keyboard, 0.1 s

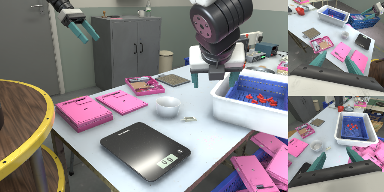R 192 209 561, 26 71 66, 96 -15 -22, 80. L -221 177 960, 67 69 -28, -37 -2 -93, 74. Camera 410, 1 41 91, 100 -3 0

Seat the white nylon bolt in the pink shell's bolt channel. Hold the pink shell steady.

R> a1 f5 w8 k1 e3 j1 x7 L> d13 f8 w8 e3 j1 x9
